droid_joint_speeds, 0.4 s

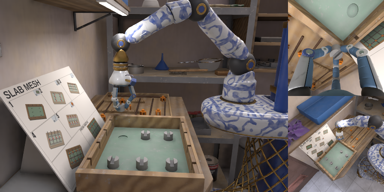R joints -24 43 -11 78 9 59 1, 590 162 105, 1 0 -100, 98 18 1, 28, tips 0 -21 145, 19 11 146, -19 11 146. Torso joints 527. Base. Camera 448 1049 390, 5 -96 -26, -100 -5 1

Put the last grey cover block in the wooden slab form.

[-0.36, 0.15, -0.03, -0.12, 0.08, -0.04, 0.29, 0.91, 0.000, 0.000, 0.000, 0.000, 0.000, 0.000, 0.000, 0.000, 0.000, 0.000, 0.000, 0.000, 0.000]
